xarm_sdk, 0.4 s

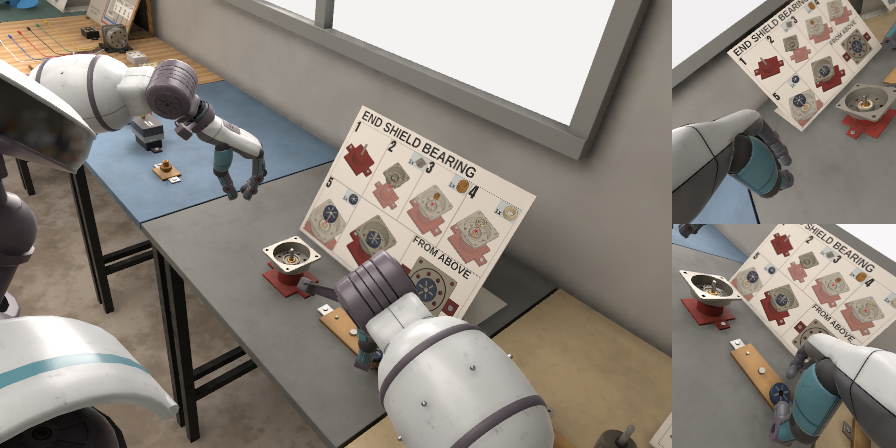R 610 -167 827, 1 0 -100, 97 26 1, 26, tips 24 26 134, 25 90 135, 8 54 93. L 683 277 890, 0 1 -100, -90 43 0, 9, tips 21 -43 153, 30 -72 154, 6 -72 154. Base. Camera 83 -482 1488, 64 52 -57, 67 -73 9
right.set_servo_cartesian([609.9, -166.9, 826.7, 179.6, 0.2, 105.0])
right.set_gripper_position(182)
right.move_thumb(24.0, 26.1, 133.6)
right.move_index(24.7, 90.0, 135.0)
right.move_middle(8.4, 54.1, 92.6)
left.set_servo_cartesian([682.6, 276.5, 890.1, 180.0, 0.4, -115.5])
left.set_gripper_position(62)
left.move_thumb(21.3, -43.3, 153.4)
left.move_index(29.8, -72.3, 154.4)
left.move_middle(6.0, -72.4, 154.3)
base.move(0.0, 0.0, 0.0)

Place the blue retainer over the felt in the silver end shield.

right.set_servo_cartesian([610.2, -167.1, 812.3, 179.6, 0.2, 105.0])
right.set_gripper_position(183)
right.move_thumb(24.0, 25.3, 133.2)
right.move_index(24.7, 90.1, 135.0)
right.move_middle(8.4, 54.2, 91.8)
left.set_servo_cartesian([682.6, 276.2, 890.2, 179.9, 0.4, -115.4])
left.move_thumb(21.3, -43.0, 153.5)
left.move_index(29.9, -72.0, 154.0)
left.move_middle(6.0, -72.0, 154.2)
base.move(0.1, 0.0, 0.0)
